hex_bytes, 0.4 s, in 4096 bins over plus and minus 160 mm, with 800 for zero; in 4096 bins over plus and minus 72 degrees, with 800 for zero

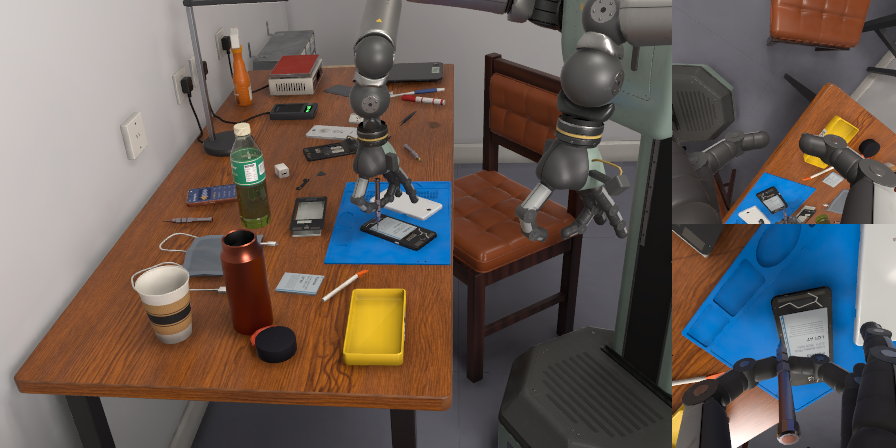R 29 703 1285, 2 100 -2, 74 0 67, 5, tips 0 -13 129, 23 81 144, 0 10 131, -23 81 144. L 266 552 885, -17 98 -8, -91 -18 -37, 26, tips 0 23 129, 23 -102 129, 0 -21 131, -23 -102 129. Base. Camera 770, -4 49 87, 100 8 0

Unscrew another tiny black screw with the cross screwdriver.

7E37D980681F807DB6FFF800800800800800800800800800800800800800800800800800800CA1800800800800800800800800800800800800800800800
